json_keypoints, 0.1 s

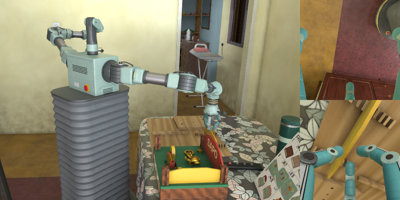R 443 -564 98, 0 0 -100, -73 68 0, 26, tips 0 -21 146, 18 11 146, -18 11 146. L 361 502 338, 0 0 -100, 0 -100 0, 142, tips 0 82 147, 71 -41 147, -71 -41 147. Base. Camera -886 -1298 737, 70 65 -30, 68 -73 1
{"right": {"points": [443.0, -563.6, 217.6, 460.4, -579.4, 97.7, 426.4, -548.1, 97.5], "thumb": [0.0, -21.3, 146.4], "index": [18.4, 10.7, 146.4], "middle": [-17.8, 10.6, 146.4]}, "left": {"points": [361.0, 502.2, 458.2, 361.0, 421.0, 338.3, 360.8, 583.1, 338.1], "thumb": [0.0, 82.0, 146.6], "index": [71.1, -41.0, 146.5], "middle": [-71.1, -41.0, 146.5]}, "base": [0.0, 0.0, 0.000]}

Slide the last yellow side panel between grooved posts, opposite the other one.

{"right": {"points": [443.9, -562.8, 210.2, 461.4, -578.8, 90.3, 427.3, -547.2, 90.1], "thumb": [0.0, -21.9, 146.4], "index": [18.6, 11.4, 146.9], "middle": [-17.9, 10.5, 146.3]}, "left": {"points": [361.0, 502.1, 458.3, 360.9, 420.9, 338.4, 360.6, 583.0, 338.2]}}
